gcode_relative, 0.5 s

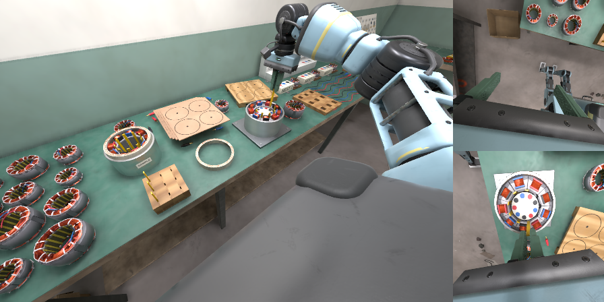R 560 -554 184, 0 0 -100, 99 16 0, 8. L 279 433 434, 0 0 -100, 0 -100 0, 110. Base. Head -36 48. Camera 192 -46 465, 54 -39 -74, -59 -81 0

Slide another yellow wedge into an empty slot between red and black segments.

T1 G91 G1 X0.6 Y-2.0 Z-8.9 A0.0 B0.0 C0.0 S7.1
